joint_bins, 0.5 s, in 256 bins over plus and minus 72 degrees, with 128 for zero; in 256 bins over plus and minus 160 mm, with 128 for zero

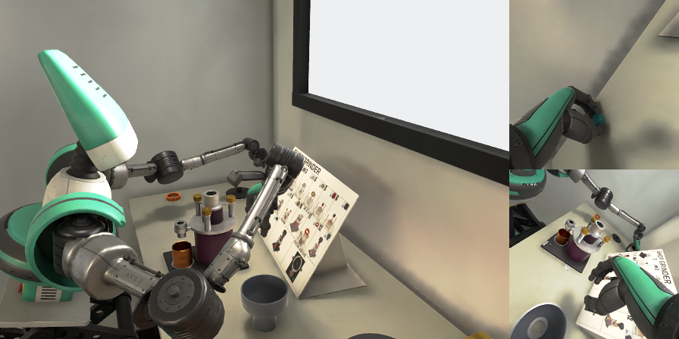R joints 99 63 -55 103 120 -92 -44, 481 -209 200, 0 0 -100, 0 100 0, 30, tips 15 24 124, 24 69 125, 6 70 125, -10 40 66, -22 39 59. L joints 90 28 -40 36 53 -62 -24, 789 355 21, 4 13 -99, -95 30 1, 17, tips 15 -29 124, 24 -61 125, 6 -60 126, -9 -40 59, -21 -39 53. Torso joints 111. Base. Camera 172 -972 651, 34 87 -35, 93 -37 -2

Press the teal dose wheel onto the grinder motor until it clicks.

129 128 129 128 128 127 129 78 128 128 128 128 128 128 128 128 128 128 128 128 128 128 128 108 153 127 192 129 112 162 4 128 125 127 128 128 128 127 129 127 127 127 127 128 127 127 126 128 128 128
